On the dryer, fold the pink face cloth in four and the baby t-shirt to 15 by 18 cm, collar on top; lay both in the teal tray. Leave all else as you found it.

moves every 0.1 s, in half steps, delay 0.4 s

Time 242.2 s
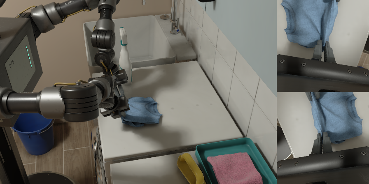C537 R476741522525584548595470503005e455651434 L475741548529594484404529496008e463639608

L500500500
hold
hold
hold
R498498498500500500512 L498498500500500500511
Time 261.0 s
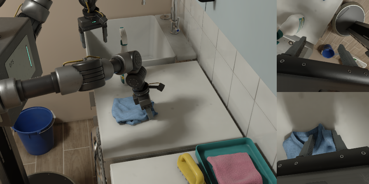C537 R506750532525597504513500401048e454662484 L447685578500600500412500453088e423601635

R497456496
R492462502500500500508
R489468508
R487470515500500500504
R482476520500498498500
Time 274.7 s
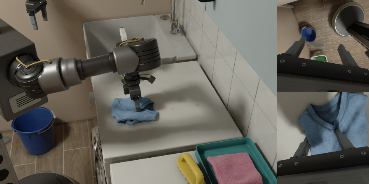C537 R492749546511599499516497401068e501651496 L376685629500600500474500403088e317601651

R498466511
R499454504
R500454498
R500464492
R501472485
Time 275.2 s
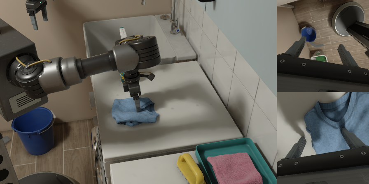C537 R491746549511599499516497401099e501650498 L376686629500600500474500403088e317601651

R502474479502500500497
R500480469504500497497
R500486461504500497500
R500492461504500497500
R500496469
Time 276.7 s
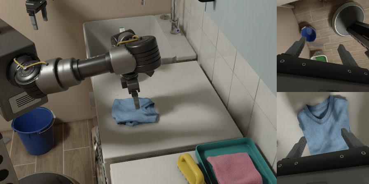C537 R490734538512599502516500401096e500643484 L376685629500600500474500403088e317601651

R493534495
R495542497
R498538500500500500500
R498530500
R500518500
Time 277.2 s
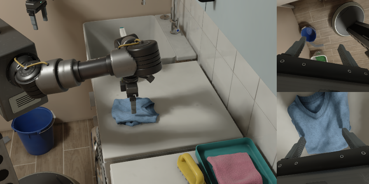C537 R487739536501600500513500401100e501645482 L376685629500600500474500403088e317601651

hold
R500500500
hold
hold
hold
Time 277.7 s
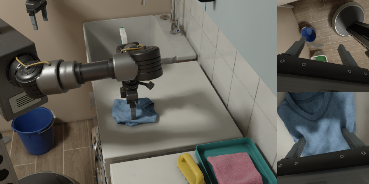C537 R486747536500600500513500401100e502651483 L376685629500600500474500403088e317601651

R498502500
R498502498498502500500
hold
R500502500
hold
R500502500
R500502500
R500504500500500502493
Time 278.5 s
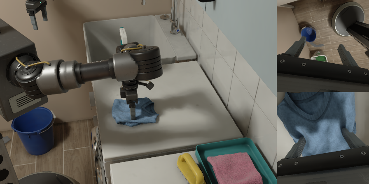C537 R486747536500600500512499401100e502651484 L376685629500600500474500403088e317601651

hold
hold
hold
R500502500500500500496
hold
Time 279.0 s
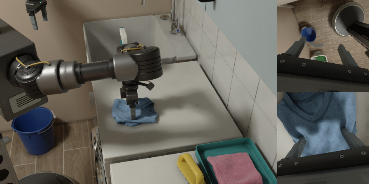C537 R486747536500600500512500401094e502652484 L376685629500600500474500403088e317601651

hold
R500502498
R500502498500500500494
R500502500
R500502500
hold
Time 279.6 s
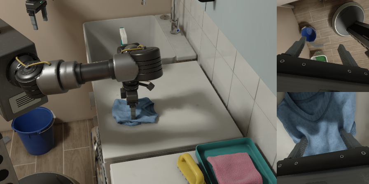C537 R486748536499600500512500401090e502652484 L376685629500600500474500403088e317601651

R500502500
hold
R502504500500498500500
R510502498500494500500
R519502494500488500500
R529502492502482498500
R537504490502478500500
R541502490500476500500
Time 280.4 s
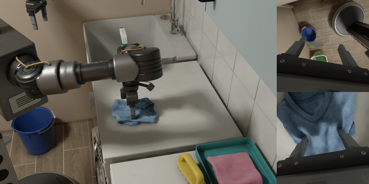C537 R486748536499600500513500401084e502652484 L376685629500600500474500403088e317601651

R544502487500474500500
R544502487500474498500
R544504487500474498500
R544504487500472500500
R544502487500474500500
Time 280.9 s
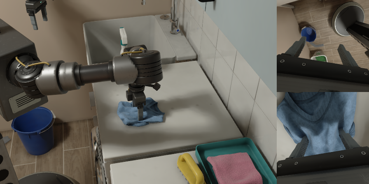C537 R493748534499600500528500404084e502653480 L376685629500600500474500403088e317601651

R538502488500478500500
R531504492500482500500
hold
R506502499500496498500
hold
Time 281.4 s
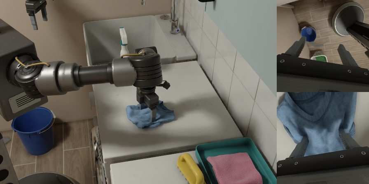C537 R504748530500600500550500413084e502653476 L376685629500600500474500403088e317601651

hold
R502504498
hold
hold
hold
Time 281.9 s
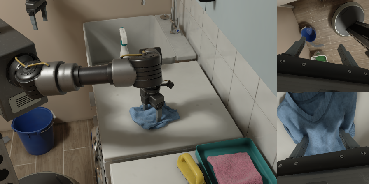C537 R508748529500600500557500418084e502653475 L376685629500600500474500403088e317601651

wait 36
R509504496500496500500
R523504493500488500500
R534504489500482500500
R542504487500476500500
R546504486500472500500
R550502486500470498500
R552504485500470498500
R552504485500470500500
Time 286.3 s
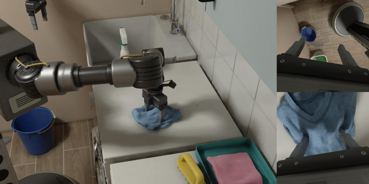C537 R512749528500600500563500422084e502653474 L376685629500600500474500403088e317601651

R552504487500468500500
R552504485500468498500
R552504485500468498500
R554502485500468500500
R554504485498468500500
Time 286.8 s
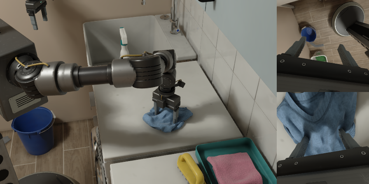C537 R524749525500600500581500441084e502653474 L376685629500600500474500403088e317601651

R554504485500468498500
R552504485500468498500
R552504485500468500500
R552504485500468500500
R552504485500468498500
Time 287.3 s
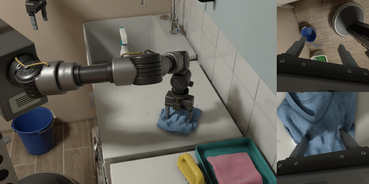C537 R537749521500600500594500466084e502653478 L376685629500600500474500403088e317601651

R550504486500470498500
R549504488500472498500
R543504489500476500500
R533504491500480500500
R523504493498484498500
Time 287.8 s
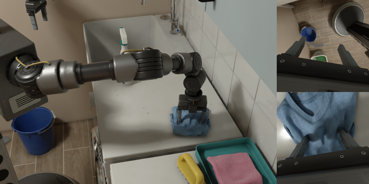C537 R550749517500600500600500493084e502654485 L376685629500600500474500403088e317601651

R517504494498490498500
R512504498500494500500
hold
hold
hold
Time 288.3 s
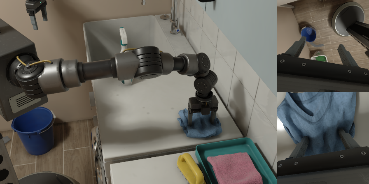C537 R559749515500600500599500513084e502657493 L376685629500600500474500403088e317601651

R500496500500500500503
R500490500
R500478500e500492498
R500466500500502498495e501492494
R498460498501508496500e500482480
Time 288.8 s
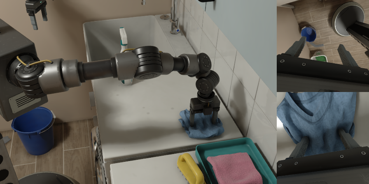C537 R560749514500600500599500516084e502658495 L376685629500600500474500403088e317601651

R497458495501516494492e501476463
R496460493502524491500
R498462490504532489496
R500470488506536491500
R501478487507536493497
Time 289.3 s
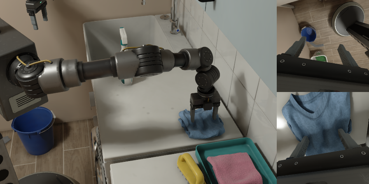C537 R560741514502600500599498512079e502655492 L376685629500600500474500403088e317601651

R501484487507536493500
R502486489509534492496
R501488487509534494500
R501490485509536494497
R503490485507536494500
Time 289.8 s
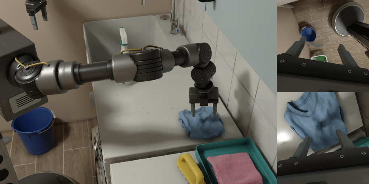C537 R560733511511599503598490483072e502650479 L376685629500600500474500403088e317601651

R503492485507534493496
R503492485507534493500
R503494483509536492496
R505494483509536494500
R505498483509534494500
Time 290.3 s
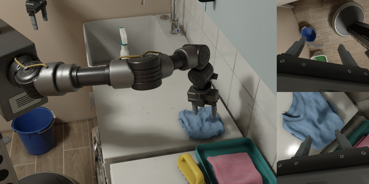C537 R561730508518598505587486452061e501650469 L376685629500600500474500403088e317601651

R505498485505528495500
R504500489503520495500
R503498495502510498500
R500500498
hold
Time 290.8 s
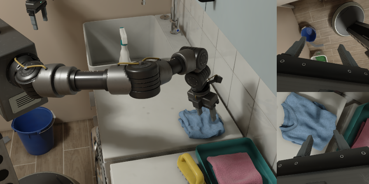C537 R562729503526596505567486427057e499651461 L376685629500600500474500403088e317601651

hold
R501504494504508497497
R501508485507516494500
R502512479511522494500
R504514479513526493494
R504518481512528491500
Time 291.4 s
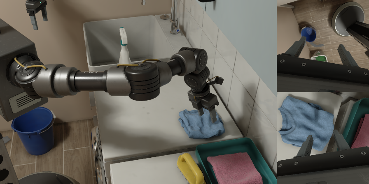C537 R562729502528596504562486423057e499652460 L376685629500600500474500403088e317601651

R504520481512530491497
R503520483514530491500
R503522487514530491500
R502522491513526493500
R503524493511522494500
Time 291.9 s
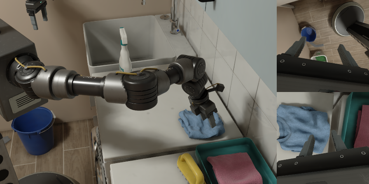C537 R563732498534594506544490411048e497656452 L376685629500600500474500403088e317601651

R501528494507514496500
R501530496504510499497
R500530500
R500530500
R500526500
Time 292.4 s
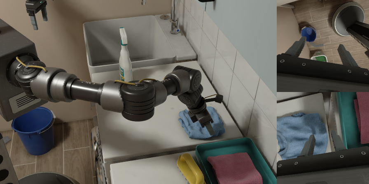C537 R564738495543590507520498402045e495660446 L376685629500600500474500403088e317601651

R500518500
R500508500
hold
R498502498
hold
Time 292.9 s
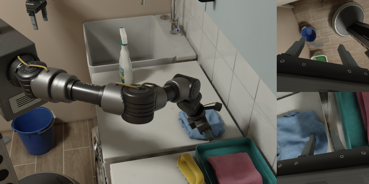C537 R564746494543590507516500401042e495663446 L376685629500600500474500403088e317601651

hold
hold
hold
R500502500
hold
